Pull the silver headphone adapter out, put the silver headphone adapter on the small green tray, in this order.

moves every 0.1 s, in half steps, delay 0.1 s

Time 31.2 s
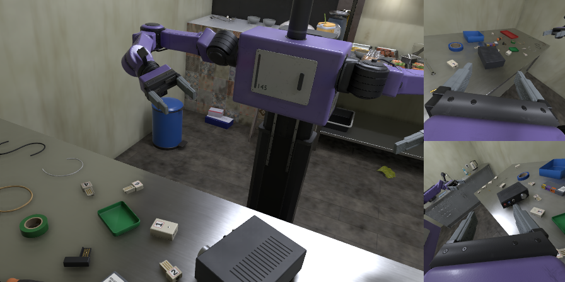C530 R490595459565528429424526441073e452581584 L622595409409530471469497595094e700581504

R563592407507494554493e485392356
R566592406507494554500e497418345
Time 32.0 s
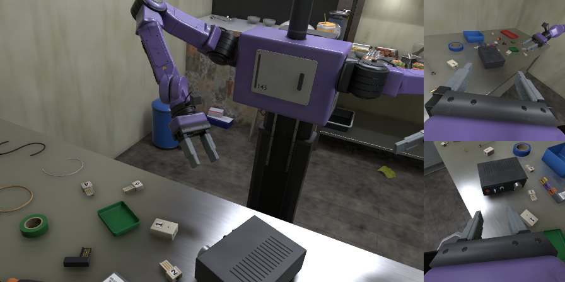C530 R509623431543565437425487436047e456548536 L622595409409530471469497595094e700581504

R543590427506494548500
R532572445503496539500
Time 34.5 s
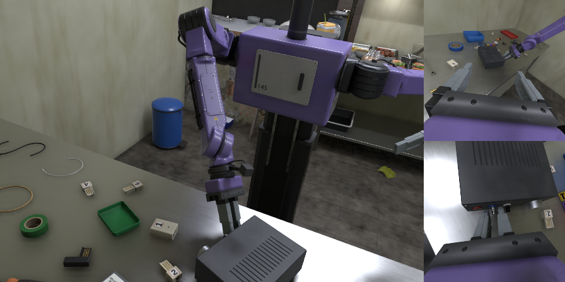C530 R527650402523577440433468433019e497550493 L622595409409530471469497595094e700581504

hold
hold
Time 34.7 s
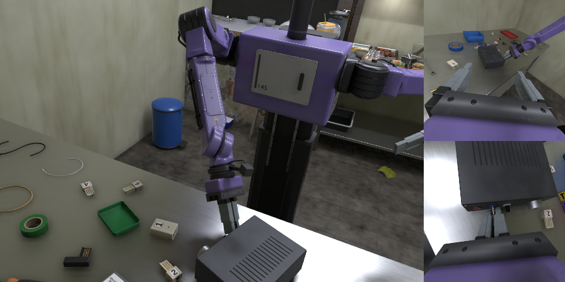C530 R527650402523576440433468433008e497550493 L622595409409530471469497595094e700581504

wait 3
R494500508
R485500515
R474500526
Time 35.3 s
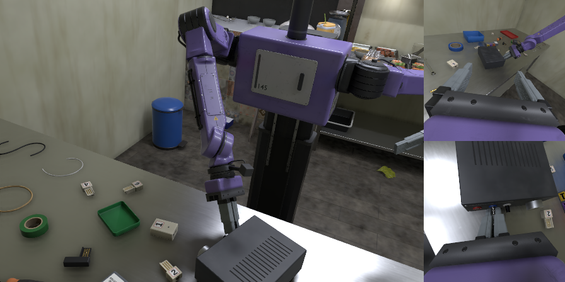C530 R527650402523576440433468433008e497550493 L622596409409530471469497595094e700581504

R465500537
R456500544
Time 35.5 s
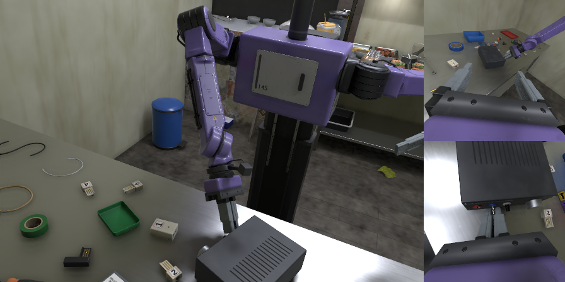C530 R526650403524576440434467433008e496549493 L623596409409530471469497595094e700581504

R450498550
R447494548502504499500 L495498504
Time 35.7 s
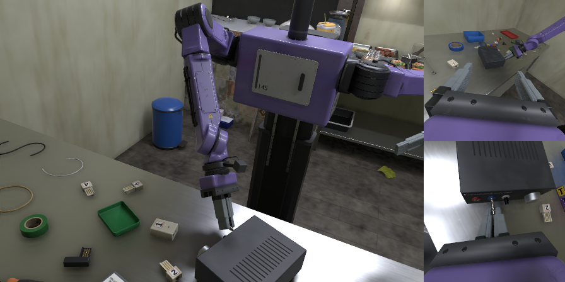C530 R523650407523576440433468433008e494548495 L622596409409530471469497595094e700581505

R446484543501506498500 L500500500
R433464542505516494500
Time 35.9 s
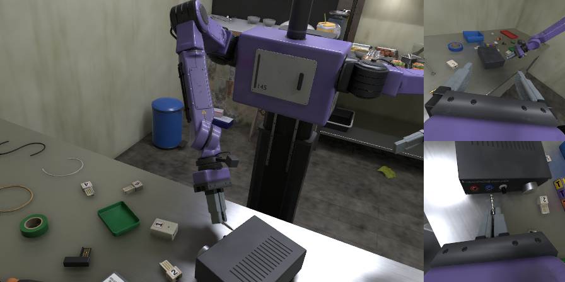C530 R518650411523576440433468433008e491546497 L622595409409530471469497595094e700581504

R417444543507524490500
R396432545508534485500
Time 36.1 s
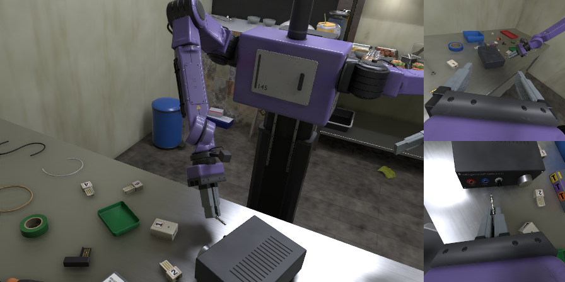C530 R513647413522577440430469436009e488544500 L622596409409530471469497595094e700581504

R383434542510538483500
R371450537510540483500
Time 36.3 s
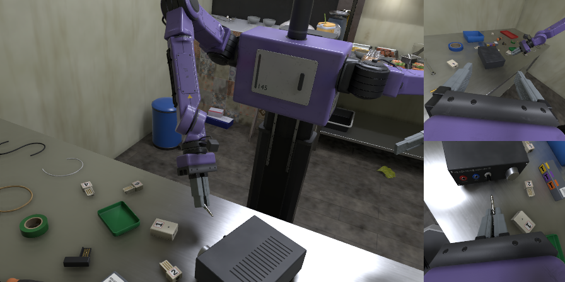C530 R506642417519577439423473442008e483540506 L622595409409530471469497595094e700581504

R365468531511540482500
R358484527511540482500
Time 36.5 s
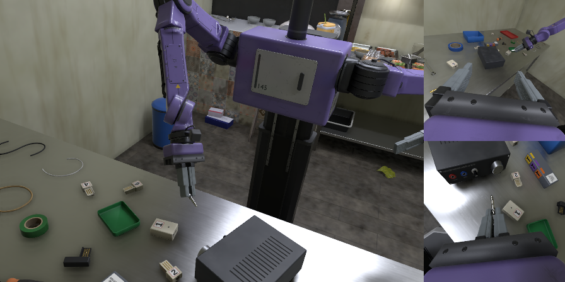C530 R496638420517578439416478450008e478538512 L622595409409530471469497595094e700581504

R353492524511540480500
R351498524510540483500
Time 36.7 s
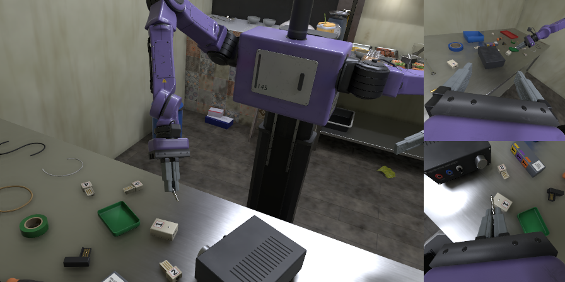C530 R485636422514579440411484458008e472539518 L622595409409530471469497595094e700581504

R353498524510540483500
R363498523510538485500e461528538
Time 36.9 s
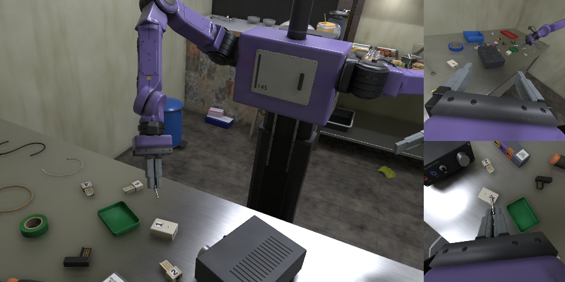C530 R473636423512580441406490468008e466542522 L622595409409530471469497595094e700581504

R376498519508534485500e469524530
R404500515507526490500e480518518
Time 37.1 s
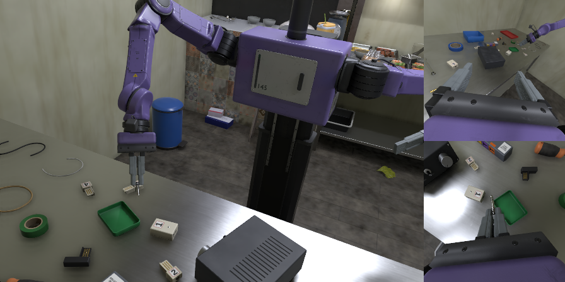C530 R463636425509581442403495477008e462544526 L622595409409530471469497595094e700581504

R432500511504518493500e487514512
R462500507
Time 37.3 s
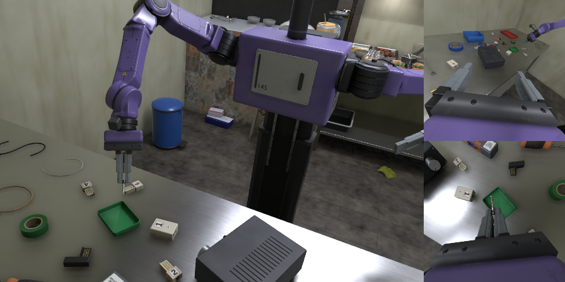C530 R455636426508582443401498484008e460546528 L622595409409530471469497595094e700581504

R482498503501506498500
R494498500
